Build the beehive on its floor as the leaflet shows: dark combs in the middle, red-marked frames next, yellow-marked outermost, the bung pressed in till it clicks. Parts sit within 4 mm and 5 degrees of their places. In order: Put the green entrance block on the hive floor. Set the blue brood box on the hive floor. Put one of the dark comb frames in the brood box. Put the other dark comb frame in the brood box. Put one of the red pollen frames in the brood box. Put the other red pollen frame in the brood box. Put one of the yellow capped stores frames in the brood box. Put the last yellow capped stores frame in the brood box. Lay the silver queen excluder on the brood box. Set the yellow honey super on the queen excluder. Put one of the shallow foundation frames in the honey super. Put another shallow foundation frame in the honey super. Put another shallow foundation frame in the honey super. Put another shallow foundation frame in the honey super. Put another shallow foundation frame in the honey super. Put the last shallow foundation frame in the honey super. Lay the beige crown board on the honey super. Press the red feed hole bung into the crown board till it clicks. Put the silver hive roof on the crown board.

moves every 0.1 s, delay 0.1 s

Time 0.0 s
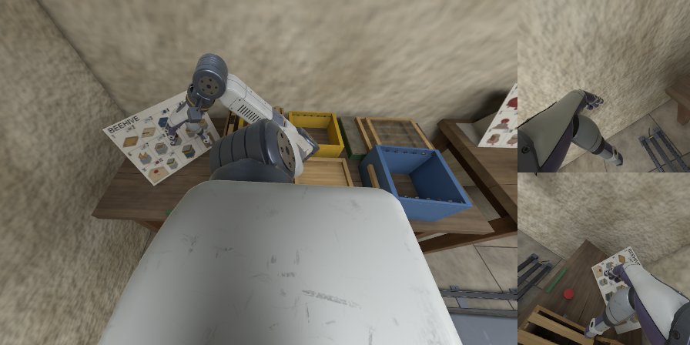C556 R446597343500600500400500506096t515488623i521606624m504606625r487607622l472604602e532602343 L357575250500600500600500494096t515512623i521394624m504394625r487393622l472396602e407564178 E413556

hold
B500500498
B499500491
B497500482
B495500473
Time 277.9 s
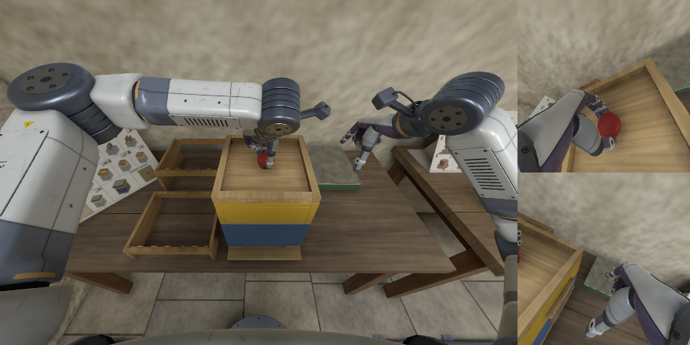C546 R562575340475597502505499600072t515487623i515604624m506543574r490540566l478539560e625579273 L504581342500600500529500404041t516485624i524428625m506430625r490458556l478458551e428530313 E500546

L499503502
L498505503
L498506502t501470493r500499499
L499505500
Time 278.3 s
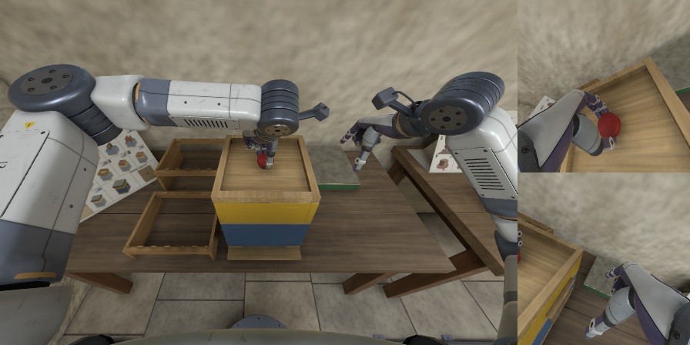C546 R562575340475597502505499600072t515487623i515604624m506543574r490540566l478539560e625579273 L503582343500600500529500404041t516485624i524428625m506430625r490458556l478458551e427531313 E500546

L500505500
L500504500
L500505500
L500506500
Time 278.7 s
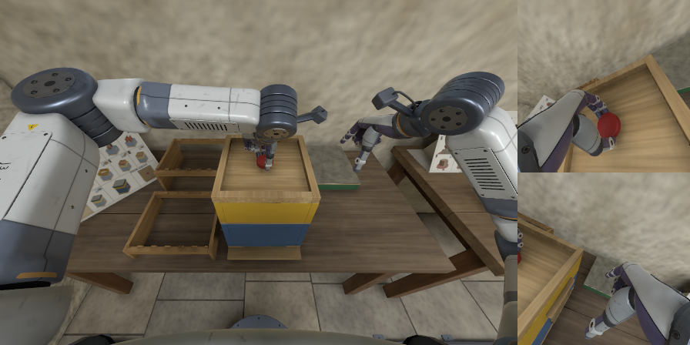C546 R562575340475597502505499600072t515487623i515604624m506543574r490540566l478539560e625579274 L503583343500600500529500404041t515485624i524428625m506430625r490457555l478458550e427532314 E500546

L500506500
L500507500
L501508500
L501509500
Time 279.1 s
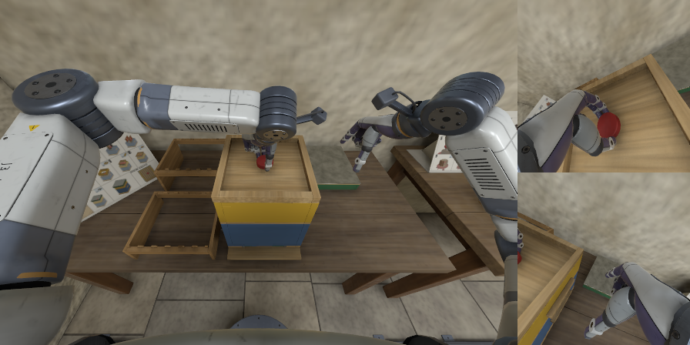C546 R562575340475597502505499600072t515487623i515604624m506543574r490540566l478539560e625579274 L503584343500600500529500404041t515485624i524428625m506430625r490457555l478458550e427532314 E500546

L501510500
L501511500
hold
L500510500
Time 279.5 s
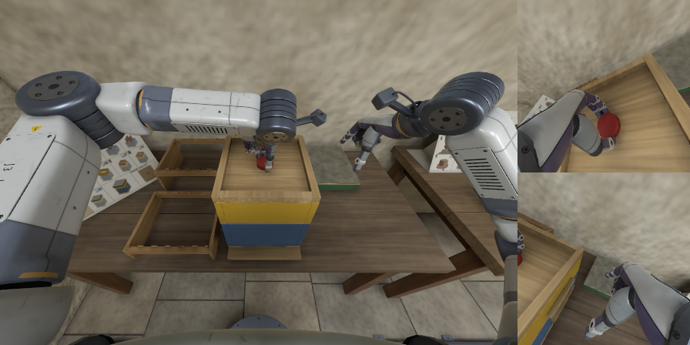C546 R562575340475597502505499600072t515487623i515604624m506543574r490540566l478539560e625579274 L503585343501600500529500404041t514485624i524429625m506430625r490457555l478458550e427533314 E500546

L500511500
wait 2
L500510500t501485498i499508499m500507498
L500509500t500499500i500500501m500501500
L500508500t500502500i500498500m500498500
L500507500t500504500i500495500m500496500
L500505500t500509500i500488500m500486500r500501502l500501501
L500501500t500510500i500485500m500483500r500502506l501502505
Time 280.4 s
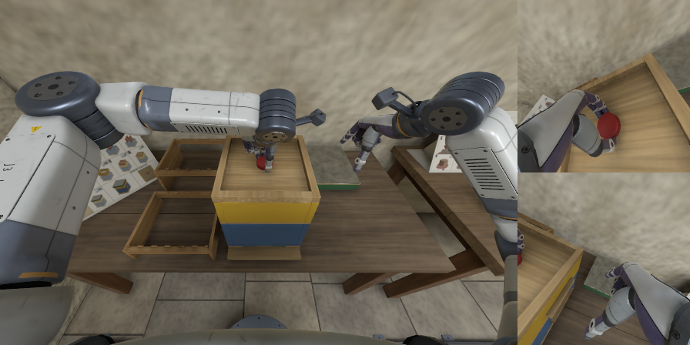C546 R562574340475597502505499600072t515487623i515604624m506543574r490540566l478539560e625579274 L503585343501600500529500404046t514488624i524426625m506427625r490457556l478458550e427533314 E500546

L500490500t501509500i500484500m500483500r500501504l500501504
L498477499t501500500i500488500m500489500r500501503l501502504e500486496
L491466494t500496500i500499500m500500501r500501505l501501504e491479492
L483463488i500504500m500505500l501501504e483478489
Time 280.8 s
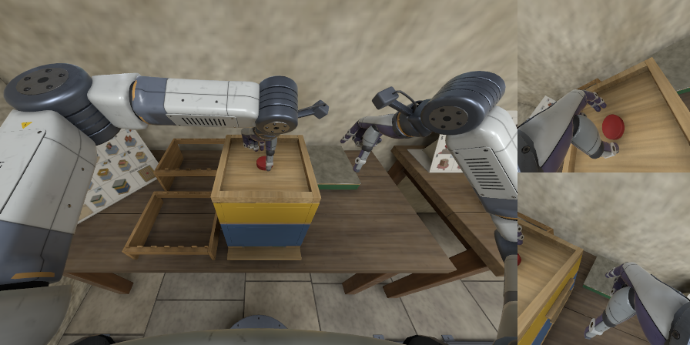C546 R562574340475597502505499600072t515487623i515604624m506543574r490540566l478539560e625579273 L502579342500600500529500404072t515496624i524409625m506409625r490459561l478461555e426530313 E500546

L481469487i500505500r500500504e482477487
L485479490t500499500m500503500e486477487
L492490495l500500501e493485492
L498497499i500501500
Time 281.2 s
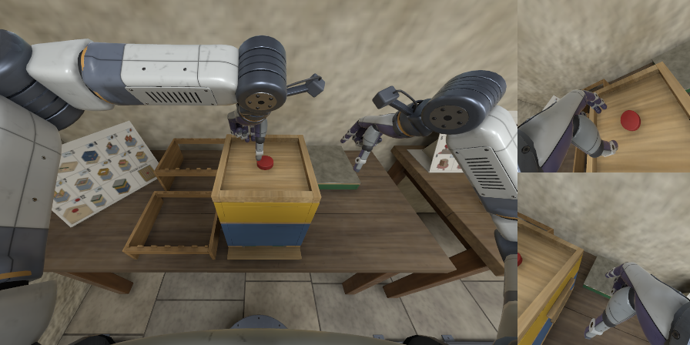C546 R562574340475597502505499600072t515487623i515604624m506543574r490540566l478539560e625579274 L496567338500600500529500404063t515492624i524414625m506414625r490460566l479461559e420520308 E500546

hold
hold
hold
Le501490495
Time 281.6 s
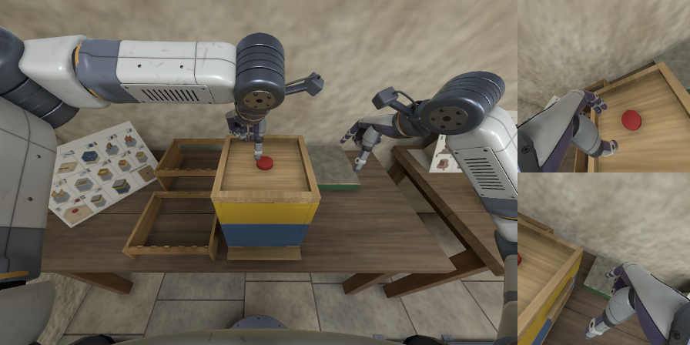C546 R562574340475597502505499600072t515487623i515604624m506543574r490540566l478539560e625579273 L495567338500600500529500404063t515492624i524415625m506415625r490460566l479461559e419519307 E500546

Le502472487
Le505459479
Le508457476
Le512459474
